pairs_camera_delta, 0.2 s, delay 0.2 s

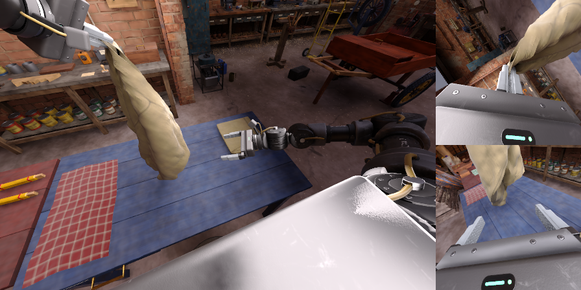R 33 7 628, -93 15 35, 12 -76 64, 110. L -257 -237 328, 14 -35 93, -64 69 35, 3. Base. Camera 1546, 0 -63 -78

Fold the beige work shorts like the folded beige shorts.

R: position x=-18 y=-35 z=+6 rotation rx=+0.9 ry=-6.2 rz=-2.9 | L: position x=+1 y=+5 z=+1 rotation rx=-0.3 ry=+7.0 rz=+8.4 grip=-1 | base forward=+0 left=+0 turn_left=+0.0
